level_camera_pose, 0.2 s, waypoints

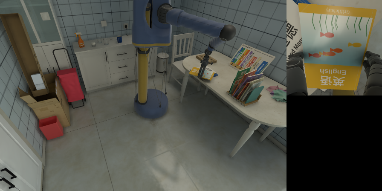R 720 954 1576, 1 100 0, -52 1 -85, 152, tips 0 -102 171, 15 101 172, -15 101 172. Base. Camera 1754, 1 64 77, 100 -1 0
R680738644501600500448501415152t500500500i500500500m500500500 B500500500

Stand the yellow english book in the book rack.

R679738643501600499463500407152t500507504i500496502m500495502
